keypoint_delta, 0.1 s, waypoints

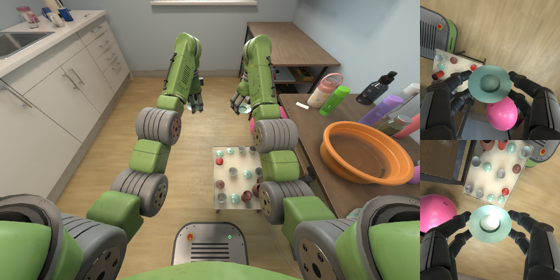R 162 456 532, 0 100 0, -91 0 -41, 63, tips 18 -40 147, 18 39 147, -18 39 147, -18 -39 147. L -76 456 550, 0 100 0, -33 0 94, 62, tips 18 39 147, 18 -39 147, -18 -39 147, -18 39 147. Base. Head 0 53. Camera 1344, 0 80 60, 100 0 0

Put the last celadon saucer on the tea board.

R500483500496500498505500501t500500500i500499500m500499500r500502500 L499483501502500495499500504t500498500i500502500m500500500r500499500 B500500501 E498500
